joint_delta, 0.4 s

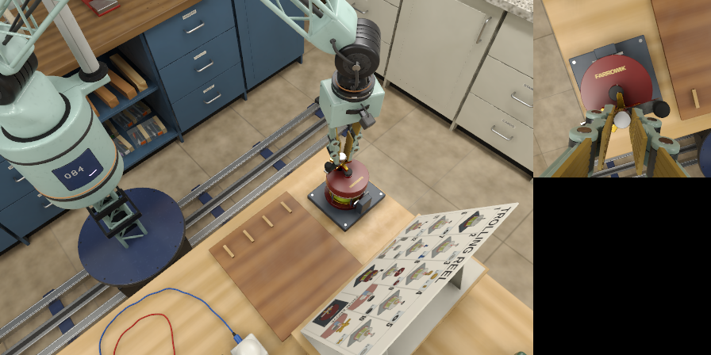R joints -39 47 87 0 47 65, 709 551 187, -1 0 -100, -44 -90 0, 22. Torso joints 234. Camera 1101 30 1056, -45 31 -83, 65 75 -7

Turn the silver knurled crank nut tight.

R500499502501497884478
